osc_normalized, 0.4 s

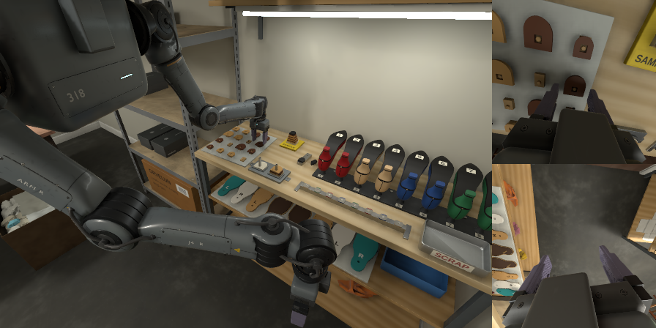R 584 -90 115, 0 0 -100, 0 -100 0, 94. L 217 682 48, 0 0 -100, 97 -23 0, 57. Base. Camera 577 -374 699, -32 75 -59, 93 36 -4

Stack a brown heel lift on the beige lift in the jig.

[0.000, 0.000, 0.000, 0.000, 0.000, 0.000, -1.00, 0.005, -0.001, -0.087, 0.000, 0.000, 0.000, -0.21, 0.000, 0.000, 0.000]
